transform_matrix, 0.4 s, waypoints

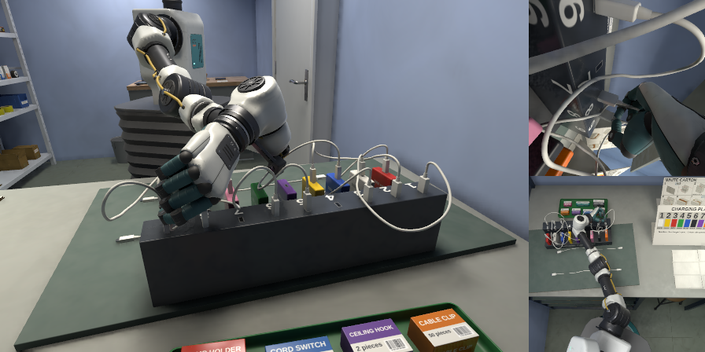R 380 -756 153, -78 -42 -47, 50 -86 -7, 0, tips 18 37 105, 19 52 107, 7 45 63, -10 42 56, -22 41 51. Base. Camera 611 -1054 347, -25 89 -39, 96 27 -2
matrix: 0.378 0.502 -0.778 0.380 0.288 -0.863 -0.416 -0.756 -0.880 -0.067 -0.471 0.153; gripper: 0.000; thumb: 0.018 0.037 0.105; index: 0.019 0.052 0.107; middle: 0.007 0.045 0.063; ring: -0.010 0.042 0.056; little: -0.022 0.041 0.051
base: 0.000 0.000 0.000

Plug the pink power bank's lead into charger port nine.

matrix: 0.375 0.502 -0.779 0.379 0.288 -0.862 -0.416 -0.755 -0.881 -0.069 -0.468 0.153; gripper: 0.014; thumb: 0.018 0.027 0.107; index: 0.017 0.068 0.108; middle: 0.006 0.044 0.073; ring: -0.010 0.040 0.065; little: -0.021 0.039 0.059
